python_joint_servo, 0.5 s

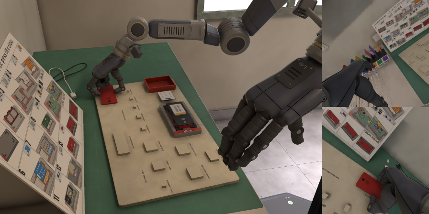R joints 30 40 -22 55 25 -57 -16, 640 -344 811, 0 4 -100, 100 1 0, 27, tips 16 18 107, 16 76 108, 6 45 63, -10 43 56, -22 41 51. L joints 26 40 -15 115 18 -115 2, 477 260 1049, 0 0 -100, -100 0 0, 96, tips 15 12 123, 21 -106 124, 4 -106 125, -13 -107 122, -28 -104 102. Torso joints 605. Base. Camera 720 571 1350, -23 -81 -54, -96 27 0
right.servo_j([0.529, 0.704, -0.380, 0.954, 0.442, -1.001, -0.275])
right.gripper.move(0.027)
right.move_thumb(0.016, 0.018, 0.107)
right.move_index(0.016, 0.076, 0.108)
right.move_middle(0.006, 0.045, 0.063)
right.move_ring(-0.010, 0.043, 0.056)
right.move_little(-0.022, 0.041, 0.051)
left.servo_j([0.446, 0.699, -0.256, 2.001, 0.313, -2.013, 0.041])
left.gripper.move(0.096)
left.move_thumb(0.015, 0.012, 0.123)
left.move_index(0.021, -0.106, 0.124)
left.move_middle(0.004, -0.106, 0.125)
left.move_ring(-0.013, -0.107, 0.122)
left.move_little(-0.028, -0.104, 0.102)
torso.move(0.605)
base.move(0.000, 0.000, 0.000)

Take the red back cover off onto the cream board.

right.servo_j([0.529, 0.701, -0.380, 0.952, 0.441, -0.995, -0.278])
right.gripper.move(0.031)
right.move_thumb(0.016, 0.016, 0.108)
right.move_index(0.016, 0.079, 0.108)
right.move_middle(0.006, 0.044, 0.065)
right.move_ring(-0.010, 0.042, 0.058)
right.move_little(-0.022, 0.041, 0.052)
left.servo_j([0.446, 0.700, -0.256, 2.001, 0.312, -2.013, 0.041])
